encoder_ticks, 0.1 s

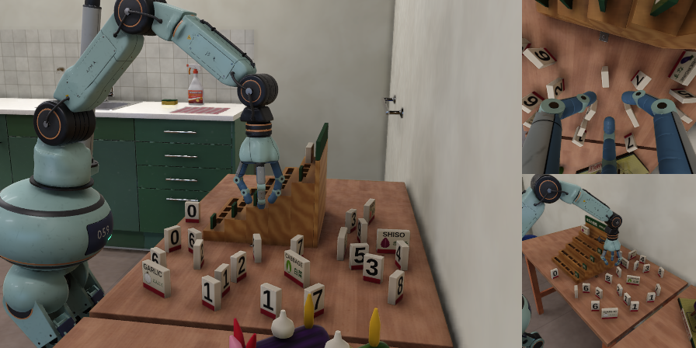R joints 13 30 88 1 53 3, 529 -130 974, 3 -3 -100, 96 -28 4, 43, tips 0 -30 147, 26 15 147, -25 15 147. Torso joints 274. Base. Camera 754 -1328 1333, -18 95 -24, 98 18 0
2198,2386,3049,2058,2646,2080,43,0,-30,147,26,15,147,-25,15,147,274,0,0,2048

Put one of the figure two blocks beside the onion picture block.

2254,2425,3030,2075,2643,2030,44,0,-29,147,25,16,147,-26,15,147,275,0,0,2048
